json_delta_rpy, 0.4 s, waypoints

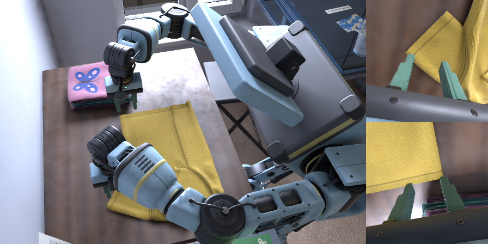R 567 -234 57, 1 1 -100, 100 1 1, 42. L 634 77 58, 0 0 -100, -100 -1 0, 41. Base. Camera 591 646 985, -15 -63 -76, -97 23 0

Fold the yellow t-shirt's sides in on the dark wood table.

{"right": {"position": {"x": 3.0, "y": 0.1, "z": -1.8}, "rotation": {"roll": 0.0, "pitch": -0.2, "yaw": 0.0}}, "left": {"position": {"x": 5.0, "y": -1.6, "z": -2.6}, "rotation": {"roll": 0.0, "pitch": 0.1, "yaw": 0.0}}, "base": {"forward": -0.2, "left": 0.1, "turn_left": 0.0}}
